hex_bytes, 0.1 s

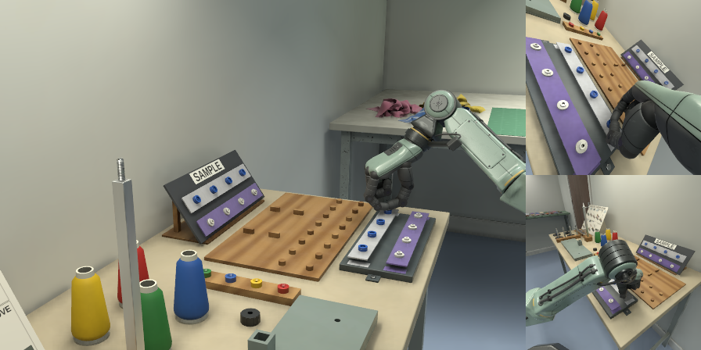R 278 441 1204, 0 100 1, -99 0 -10, 0, tips 21 47 127, 26 61 128, 8 54 77, -14 51 69. Camera 1272, 0 28 96, 100 1 0

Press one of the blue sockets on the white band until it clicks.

82A8197CC80780C801FFC8008008008008008008008057F4800800800
